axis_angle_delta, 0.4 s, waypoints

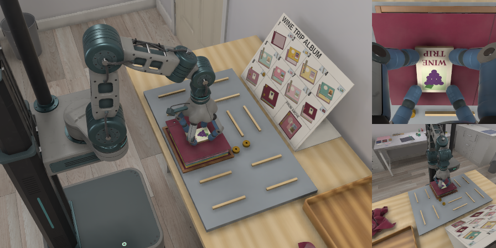R 402 -190 86, 0 0 -100, 69 72 0, 63, tips 0 -41 155, 42 0 156, 0 41 156, -41 0 156. Base. Camera 59 -1006 1111, 23 63 -74, 94 -35 0

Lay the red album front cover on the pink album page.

position: 0.0 0.0 -0.9; rotation: 0.83 -0.54 -0.15 0.1; gripper: 4.8; thumb: 0.0 2.5 -1.0; index: -4.2 0.0 -2.0; middle: 0.0 -4.0 -1.9; ring: 4.0 0.0 -2.0
base: 0.0 0.0 0.0
